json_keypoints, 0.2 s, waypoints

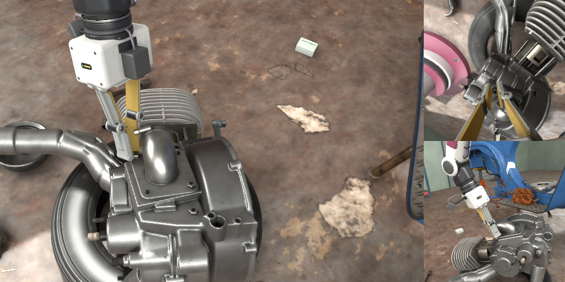R 427 -224 322, -35 -13 -93, 77 -60 -21, 13. Camera 24 -275 871, 60 -11 -79, -4 -99 10
{"arm": {"points": [469.6, -208.0, 433.3, 414.6, -214.2, 325.6, 439.9, -234.0, 318.8]}}

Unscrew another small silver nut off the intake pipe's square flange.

{"arm": {"points": [460.3, -200.9, 435.4, 411.0, -218.1, 326.5, 436.2, -226.1, 319.8]}}
